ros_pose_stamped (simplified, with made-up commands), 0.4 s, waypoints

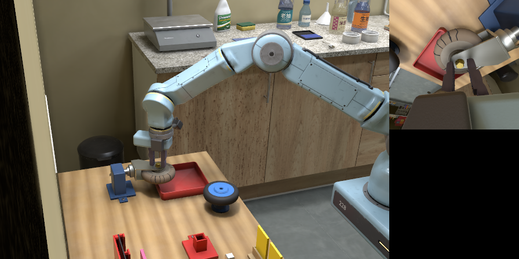R 621 -319 99, 0 0 -100, 83 -55 0, 23. Base. Camera 904 829 795, -28 -85 -45, -95 31 2
pose: {position: {x: 0.6210, y: -0.3190, z: 0.0989}, orientation: {x: 0.881, y: 0.474, z: 0.000, w: 0.001}}
gripper: {position: 0.0227}
base: {forward: 0.0000, left: 0.0000, turn_left: 0.000}

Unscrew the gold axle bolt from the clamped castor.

pose: {position: {x: 0.6297, y: -0.3135, z: 0.0991}, orientation: {x: 0.999, y: 0.032, z: 0.001, w: 0.004}}
